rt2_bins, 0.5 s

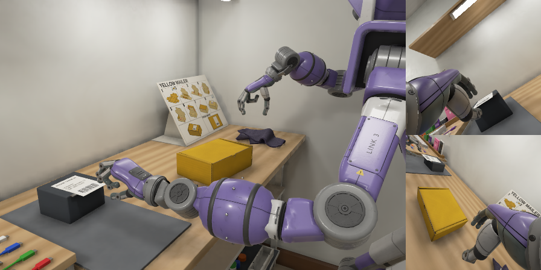R 498 -168 966, 1 1 -100, 93 37 1, 62, tips 15 9 125, 23 86 125, 6 86 125, -10 40 66. L 620 446 883, 81 3 -58, -58 -3 -81, 32, tips 15 -23 124, 23 -71 125, 7 -70 126, -10 -41 66. Base. Camera 84 930 1214, 48 -83 -28, -86 -50 0

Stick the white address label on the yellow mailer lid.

0 126 117 132 127 129 137 133 128 133 128 128 122 128 128 122 128 128 128 128 134 129 118 128 128 128 169 128 128 128 128 128 128 128 128 128 128 128 128 128 128 128
